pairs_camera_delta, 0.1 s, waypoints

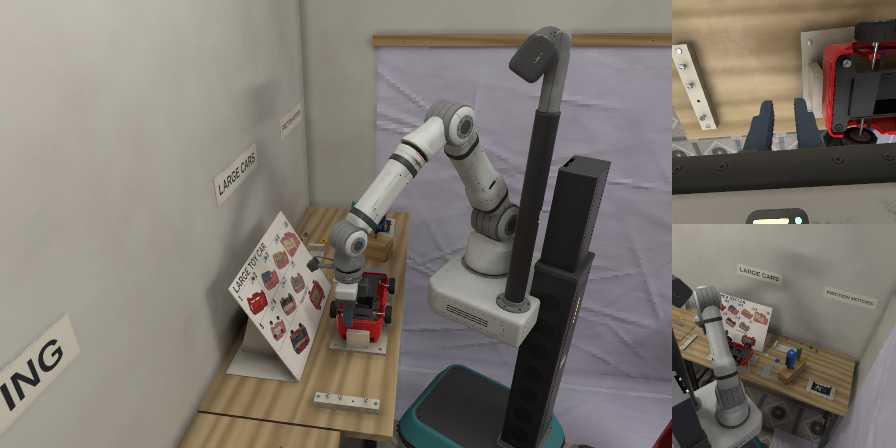R 33 233 1156, 2 89 45, 17 -45 88, 20. Camera 867, -2 -89 -45

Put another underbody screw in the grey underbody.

position x=+15 y=+31 z=-62 rotation rx=-0.3 ry=-0.1 rz=+0.3
